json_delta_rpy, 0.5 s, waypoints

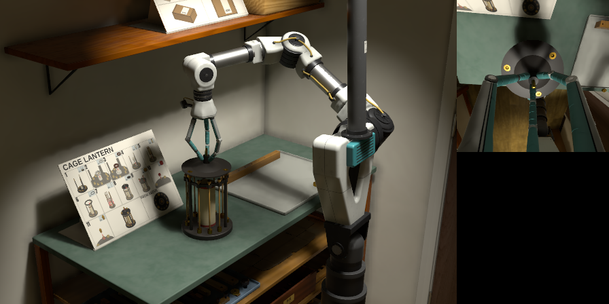R 494 84 269, -1 -3 -100, -46 -88 3, 17, tips 0 -14 199, 13 8 199, -14 8 200. Base. Camera -777 1592 1108, 57 -73 -38, -79 -61 0

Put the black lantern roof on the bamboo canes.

{"arm": {"position": {"x": 0.1, "y": -0.3, "z": -15.2}, "rotation": {"roll": 0.0, "pitch": -0.1, "yaw": 0.0}, "grip": 0.11, "thumb": {"thumb_x": 0.0, "thumb_y": -1.9, "thumb_z": 0.2}, "index": {"index_x": 1.6, "index_y": 1.1, "index_z": 0.2}, "middle": {"middle_x": -1.2, "middle_y": 0.8, "middle_z": 0.2}}, "base": {"forward": 0.0, "left": -0.3, "turn_left": 0.0}}
